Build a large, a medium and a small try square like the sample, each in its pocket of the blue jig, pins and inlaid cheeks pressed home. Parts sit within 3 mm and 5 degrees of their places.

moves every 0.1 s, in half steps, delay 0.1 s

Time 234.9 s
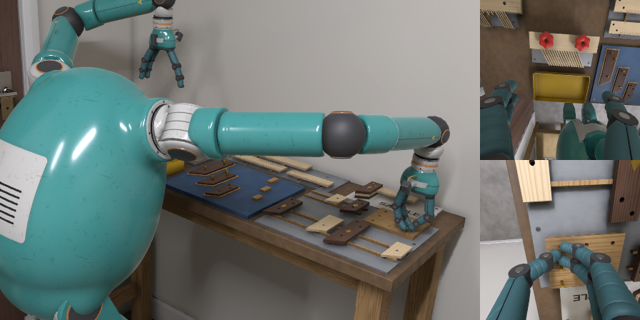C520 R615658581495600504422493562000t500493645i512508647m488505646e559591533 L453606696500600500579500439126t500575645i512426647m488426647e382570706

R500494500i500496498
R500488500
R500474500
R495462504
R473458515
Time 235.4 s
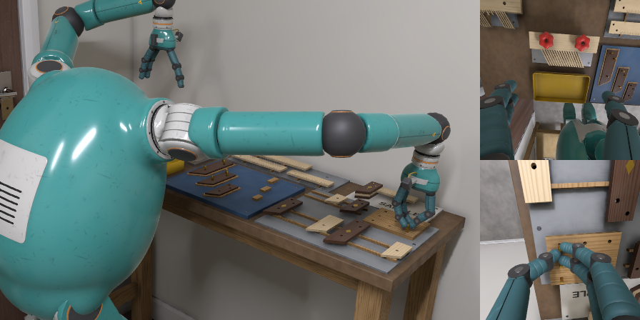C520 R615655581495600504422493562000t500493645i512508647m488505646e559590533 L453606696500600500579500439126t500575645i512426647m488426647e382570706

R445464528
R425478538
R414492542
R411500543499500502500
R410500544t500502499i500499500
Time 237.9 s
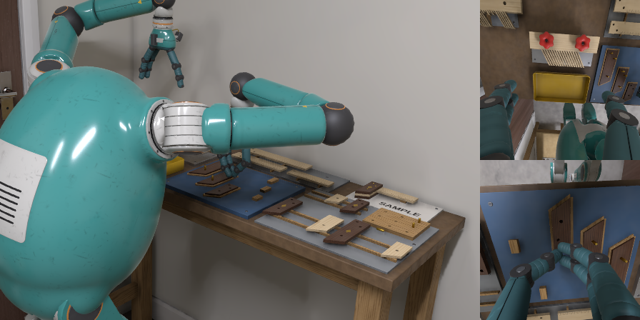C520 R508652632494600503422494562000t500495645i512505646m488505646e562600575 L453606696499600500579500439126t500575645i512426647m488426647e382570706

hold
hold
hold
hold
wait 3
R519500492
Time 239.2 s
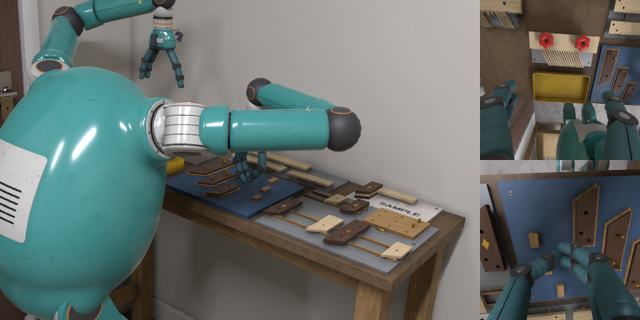C520 R524652626493600503422493562000t500495645i512505646m488505646e564596556 L453606696500600500579500439126t500575645i512426647m488426647e382570706

R593496461t500494501i500505501m500504501
R593496461t500494501m500505501
R592498463
R594498464i500503500
R594498464t500499500i500502500
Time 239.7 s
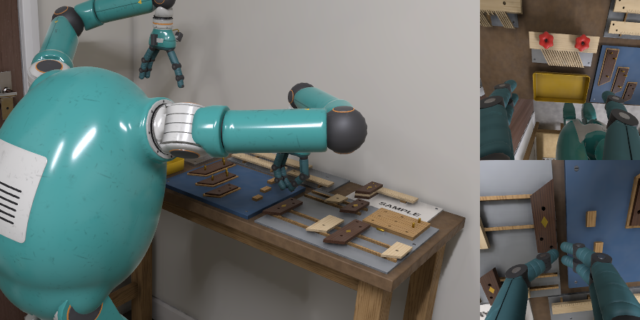C520 R550651616493600503422493562003t500489645i512509647m488510647e561590538 L453606696500600500579500439126t500575645i512426647m488426647e382570706

R592498463t500499500i500502500m500501500
R591498461m500501500
R593498461t500499500i500501500m500502500
R593498461501500498500t500499500
R592498463t500499500i500501500
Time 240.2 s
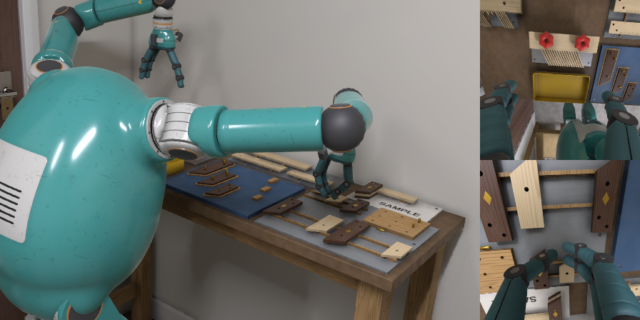C520 R576650606493600504422493562006t500488645i512512647m488512647e558588532 L453606696500600500579500439126t500575645i512426647m488426647e382570706

R592498463t500499500e500498503
R594498464t500499500i500501500m500501500e503500510
R594496464t500499500i500501500
R592496463t500499500i500501500m500501500
R589498463t500499500i500501500m500501500
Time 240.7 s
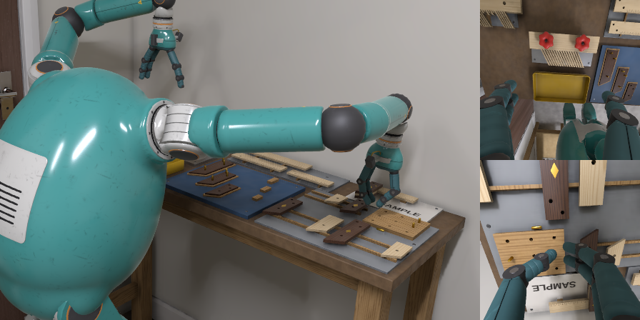C520 R599650597494600504422492562009t500486645i512513647m488513647e559588533 L453606696500600500579500439126t500575645i512426647m488426647e383570706

R584502466
R566508473
R547516481
R526518490
R508518496
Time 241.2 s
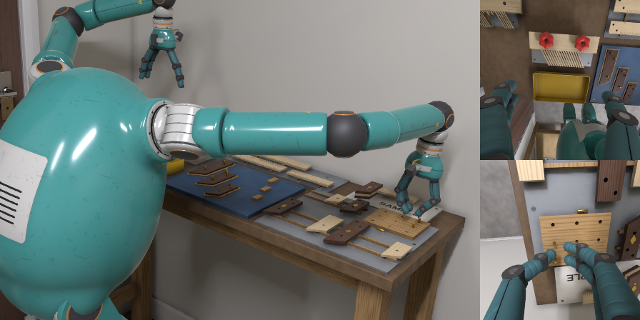C520 R619651588494600504422493562010t500485646i512513647m488514647e562594542 L453606696500600500579500439126t500575645i512426647m488426647e382570706

R500510500
hold
hold
hold
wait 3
R500504500
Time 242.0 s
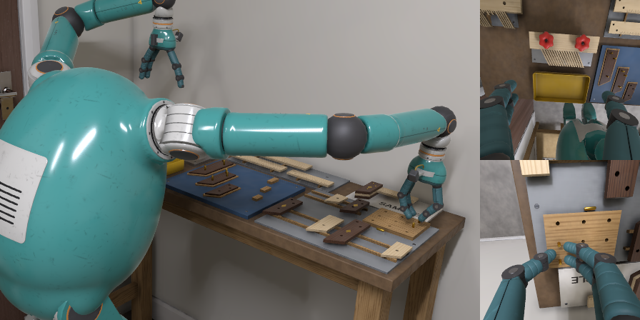C520 R620654588495600504422493562011t500485646i512513647m488514647e562595543 L453606696500600500579500439126t500575645i512426647m488426647e383570706

R500510500
R500514500
R500514500
R500512500
R500510500
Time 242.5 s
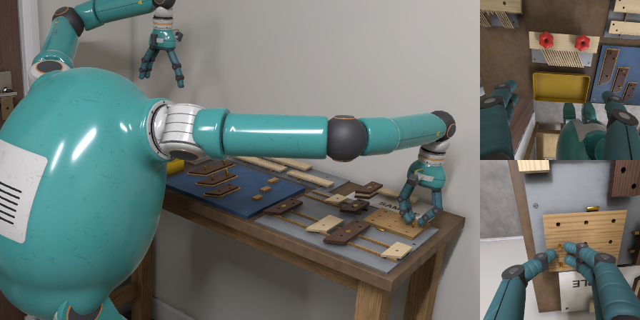C520 R621657588494600504422493562011t500485645i512513647m488514647e562596543 L453606696500600500579500439126t500575645i512426647m488426647e383570706

R500506500
hold
R500502500t500504500i500495500m500495500
Rt500505500
Rt500505500i500494500m500494500
Rt500505500i500494500m500494500
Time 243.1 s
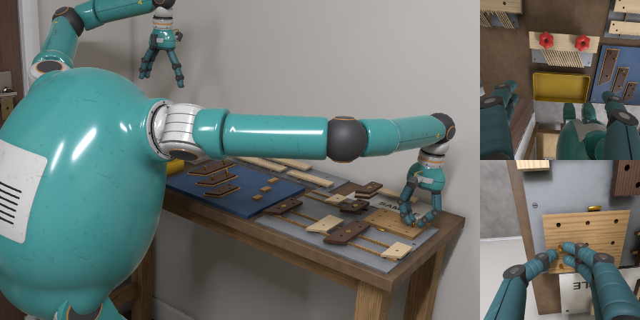C520 R621658588495600504422493562004t500489645i512510647m488510647e562597543 L453606696500600500579500439126t500575645i512426647m488426647e383570706

Rt500505500i500495500m500495500
Rt500501499i500498499m500499499
Rt500504498i500496497m500498498
Rt500505497i500494497m500497498
hold
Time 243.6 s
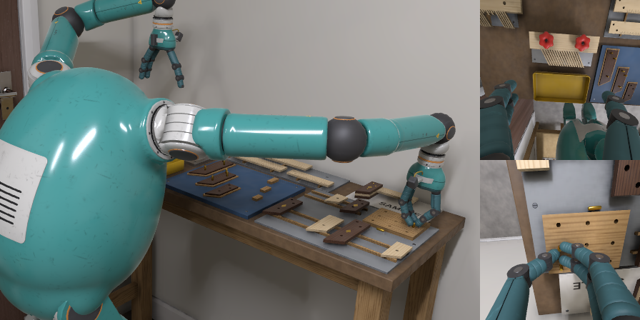C520 R621658588495600504422493562000t500491645i512508647m488505646e562597543 L453606696500600500579500439126t500575645i512426647m488426647e383570706

Rt500505498m500497499
R500494500
R502488501i500494497
R502472501t500503499m500499500
R495460504t500501499i500496498m500501500
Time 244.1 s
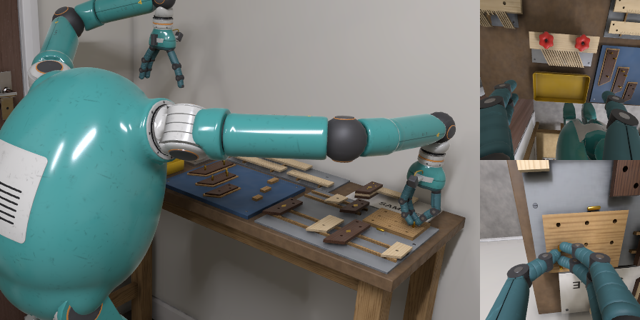C520 R621657588495600504422493562000t500493645i512508647m488503645e562596543 L453606696500600500579500439126t500575645i512426647m488426647e383570706

R470456512t500501500
R442464523
R421480530
R409494536
R407498539t500503499e486474472
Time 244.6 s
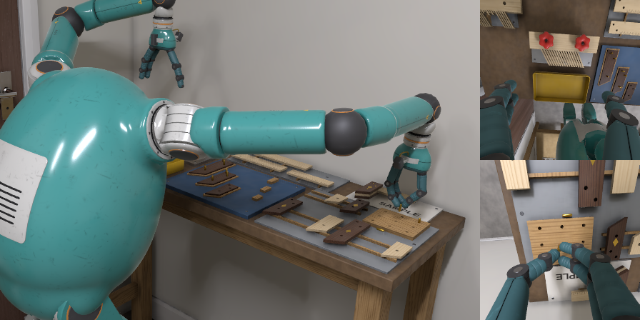C520 R609647593495600504422494562000t500491645i512507647m488504645e560591536 L453606696500600500579500439126t500575645i512426647m488426647e383570706

R407500539t500504498m500499500
R405500538t500505498i500495498
R405502538t500504498
R407498539
R407498539t500503499
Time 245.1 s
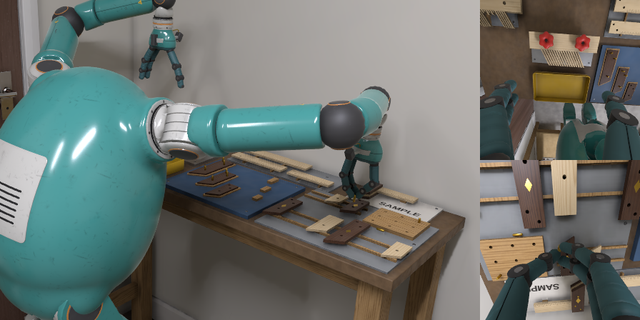C520 R583647603495600504422494562000t500492645i512508647m488504645e558586531 L453606696499600500579500439126t500575645i512426647m488426647e382570706

R407500539t500502499i500496498
R407500539i500496499m500501501
R405500538499500502500t500502499
R405500538m500501500e515512539
R407498539e513510548
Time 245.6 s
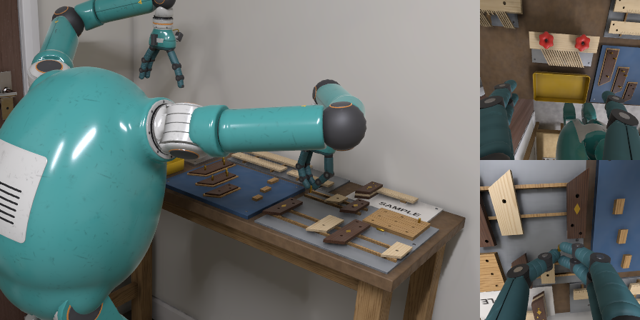C520 R556647613495600503422494562000t500492645i512508647m488504646e560588536 L453606696500600500579500439126t500575645i512426647m488426647e382570706

R407498539
R407500539
R407500539
R407500539
R408500537
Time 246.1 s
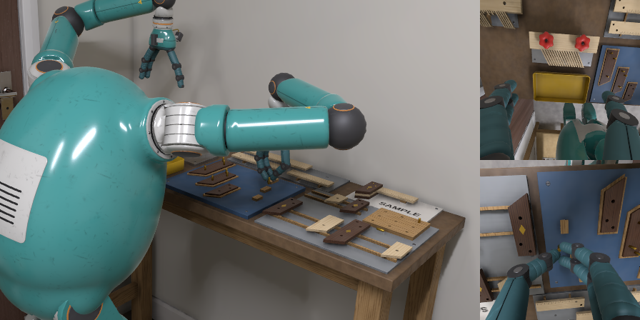C520 R530647624494600503422494562000t500492645i512508647m488505645e563593553 L453606696500600500579500439126t500575645i512426647m488426647e382570706

R412502535e497514586
R424508530e492508575
R451520520e492516552
R478528508
R493524499
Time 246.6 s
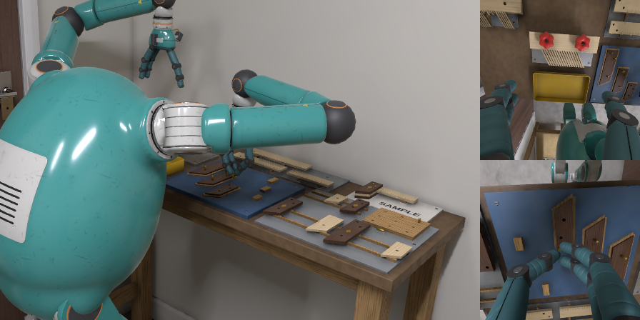C520 R509649632494600503422494562000t500492645i512508647m488505645e562598574 L453605696500600500579500439126t500575645i512426647m488426647e383570706

R499510502
hold
hold
hold
hold
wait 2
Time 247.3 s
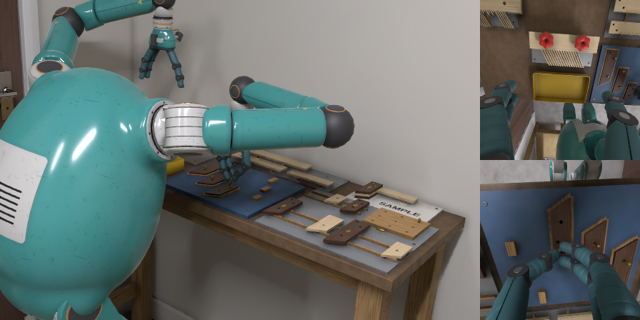C520 R508652633494600503422493562000t500492645i512508647m488505645e562600575 L453606696500600500579500439126t500575645i512426647m488426647e383570706

hold
R500504497
R498508493
R498510496
R498510499
R500508500
R500506500
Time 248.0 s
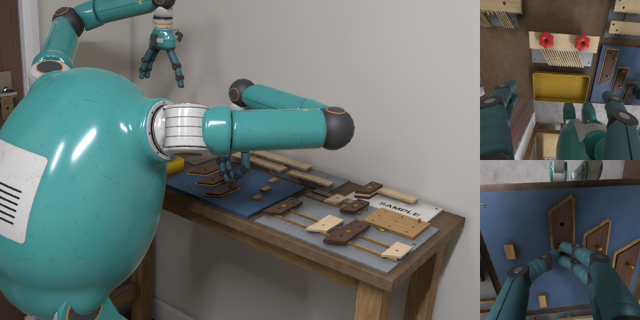C520 R508654632494600503422493562000t500492645i512508647m488505645e562601575 L453606696500600500579500439126t500575645i512426647m488426647e383570706

R500506500
hold
R500502500
hold
hold
hold
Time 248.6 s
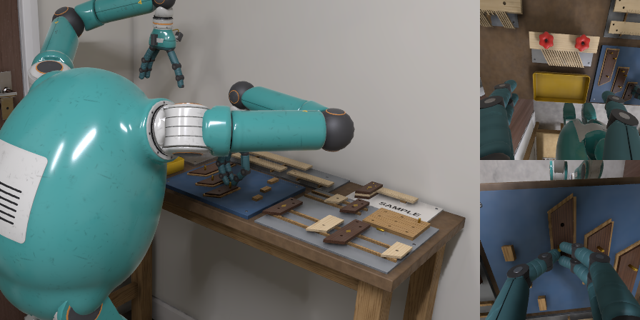C520 R508656632494600503422493562000t500492645i512508647m488505645e562602575 L453606696500600500579500439126t500575645i512426647m488426647e383570706

hold
R500502500t500505498i500493497m500497499
R500504500m500496499
Rt500502499i500498499m500499499
Rt500499500i500501500m500502500
Rt500497500i500503500m500504500
Rt500496500i500504500m500505501
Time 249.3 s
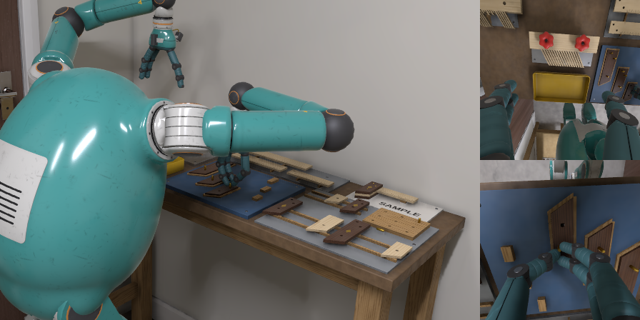C520 R508656632494600503422493562000t500492645i512509647m488504645e562602575 L453606696500600500579500439126t500575645i512426647m488426647e383570706

Rt500495500i500505500m500506501
Rt500495500i500505500m500507501
hold
Ri500501500m500504501
hold
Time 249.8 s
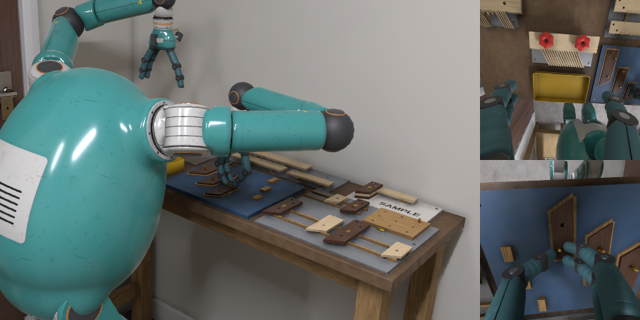C520 R508656632494600503422493562009t500486645i512514647m488511646e562602575 L453606696500600500579500439126t500575645i512426647m488426647e383570706

R500498500
R500492500m500501500
R497486500498500499500
R492482501498500496500
R486482505498500493500
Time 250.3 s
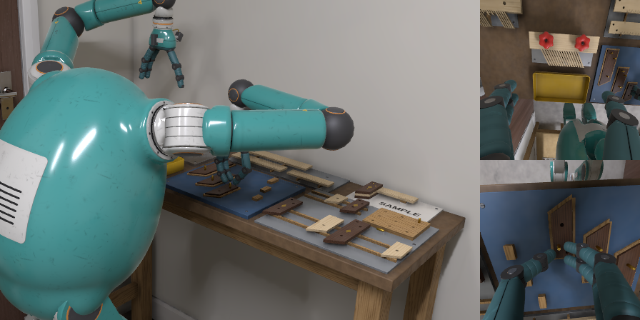C520 R507654632494600502422494562011t500485645i512514647m488514646e562601575 L453606696500600500579500439126t500575645i512426647m488426647e383570706

R484490505496500492500
R484498505496500492500
R490502503
R497504500
R498508499
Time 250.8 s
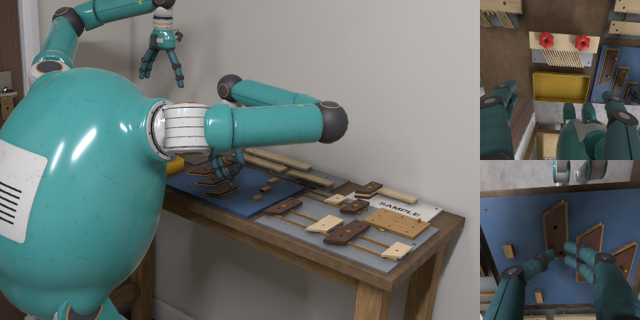C520 R504652633500600500422500562011t500485645i512514647m488514646e560600583 L453606696500600500579500439126t500575645i512426647m488426647e383570706

R500510500
R500512500
R501512498
R501514498t500499501
R501516498t500498502
